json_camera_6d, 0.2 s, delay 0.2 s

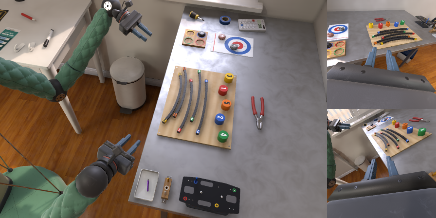R -106 110 901, 46 -46 76, 85 48 -22, 29. L -76 -333 1201, 78 63 2, -58 73 -36, 28. Camera 935, 1 -58 -82
{"right": {"position": [-0.106, 0.110, 0.901], "rotation": [0.267, -0.747, -0.609, 0.848, 0.483, -0.221], "gripper": 0.029}, "left": {"position": [-0.076, -0.333, 1.201], "rotation": [0.241, -0.262, -0.934, -0.582, 0.731, -0.355], "gripper": 0.028}}

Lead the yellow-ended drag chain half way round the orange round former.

{"right": {"position": [-0.072, 0.076, 0.963], "rotation": [0.325, -0.772, -0.546, 0.784, 0.543, -0.301], "gripper": 0.029}, "left": {"position": [-0.008, -0.292, 1.215], "rotation": [0.220, -0.152, -0.964, -0.798, 0.540, -0.268], "gripper": 0.028}}
